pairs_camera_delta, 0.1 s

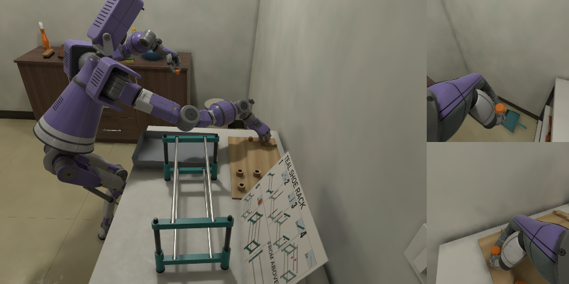R 267 -23 1501, 28 57 77, 70 43 -57, 11, tips 15 28 124, 15 64 126, 7 43 75, -10 40 66. L -202 -395 1596, 30 92 25, -64 39 -66, 9, tips 15 -30 124, 16 -63 125, 7 -45 63, -10 -43 56. Base. Camera 830, 4 -83 -56

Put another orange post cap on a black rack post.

R: position x=+0 y=+0 z=+0 rotation rx=+0.0 ry=+0.0 rz=+0.0 grip=-11 thumb thumb_x=+0 thumb_y=+5 thumb_z=-1 index index_x=+0 index_y=-6 index_z=-2 middle middle_x=+0 middle_y=+0 middle_z=-2 ring ring_x=+0 ring_y=+0 ring_z=-1 | L: position x=+0 y=+0 z=+0 grip=-9 thumb thumb_x=+1 thumb_y=-9 thumb_z=-3 index index_x=+2 index_y=+10 index_z=-3 middle middle_x=+0 middle_y=+0 middle_z=+0 ring ring_x=+0 ring_y=+0 ring_z=+0 | base forward=+0 left=+0 turn_left=+0.0
